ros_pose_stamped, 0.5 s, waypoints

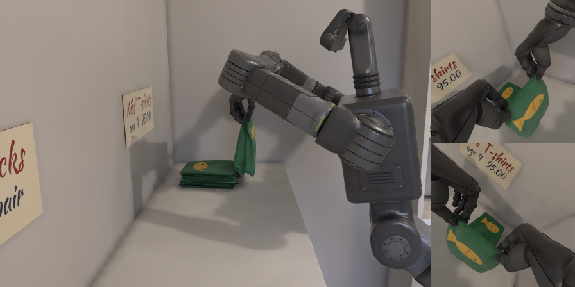R 480 -348 252, -7 5 -100, 93 35 -5, 0, tips 16 36 124, 22 52 126, 2 49 126, -13 47 121, -28 49 109. L 451 -226 253, 4 -26 -96, -98 17 -8, 2, tips 17 -33 125, 21 -52 126, 6 -49 126, -12 -47 121, -27 -49 109. Base. Camera 67 1119 459, 34 -92 -21, -94 -34 -3
right_pose: {position: {x: 0.4804, y: -0.3480, z: 0.2522}, orientation: {x: -0.569, y: -0.821, z: -0.001, w: 0.043}}
right_gripper: {position: 0.0000}
right_thumb: {thumb_x: 0.0163, thumb_y: 0.0357, thumb_z: 0.1244}
right_index: {index_x: 0.0217, index_y: 0.0516, index_z: 0.1261}
right_middle: {middle_x: 0.0016, middle_y: 0.0494, middle_z: 0.1257}
right_ring: {ring_x: -0.0129, ring_y: 0.0474, ring_z: 0.1212}
right_little: {little_x: -0.0281, little_y: 0.0493, little_z: 0.1094}
left_pose: {position: {x: 0.4513, y: -0.2261, z: 0.2525}, orientation: {x: 0.635, y: -0.761, z: 0.113, w: 0.071}}
left_gripper: {position: 0.0020}
left_thumb: {thumb_x: 0.0174, thumb_y: -0.0334, thumb_z: 0.1248}
left_index: {index_x: 0.0213, index_y: -0.0517, index_z: 0.1261}
left_middle: {middle_x: 0.0058, middle_y: -0.0491, middle_z: 0.1259}
left_ring: {ring_x: -0.0125, ring_y: -0.0467, ring_z: 0.1214}
left_little: {little_x: -0.0272, little_y: -0.0488, little_z: 0.1093}
base: {forward: 0.0000, left: 0.0000, turn_left: 0.000}

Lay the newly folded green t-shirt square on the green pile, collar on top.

right_pose: {position: {x: 0.5108, y: -0.3405, z: 0.2348}, orientation: {x: -0.567, y: -0.822, z: 0.005, w: 0.051}}
right_thumb: {thumb_x: 0.0203, thumb_y: 0.0755, thumb_z: 0.1033}
right_index: {index_x: 0.0180, index_y: 0.0262, index_z: 0.1132}
right_middle: {middle_x: 0.0055, middle_y: 0.0376, middle_z: 0.1191}
right_ring: {ring_x: -0.0129, ring_y: 0.0472, ring_z: 0.1212}
right_little: {little_x: -0.0280, little_y: 0.0493, little_z: 0.1094}
left_pose: {position: {x: 0.4815, y: -0.2191, z: 0.2354}, orientation: {x: 0.633, y: -0.762, z: 0.106, w: 0.084}}
left_gripper: {position: 0.0005}
left_thumb: {thumb_x: 0.0205, thumb_y: -0.0742, thumb_z: 0.1045}
left_index: {index_x: 0.0183, index_y: -0.0259, index_z: 0.1131}
left_middle: {middle_x: 0.0049, middle_y: -0.0366, middle_z: 0.1188}
left_ring: {ring_x: -0.0124, ring_y: -0.0470, ring_z: 0.1211}
left_little: {little_x: -0.0271, little_y: -0.0488, little_z: 0.1093}
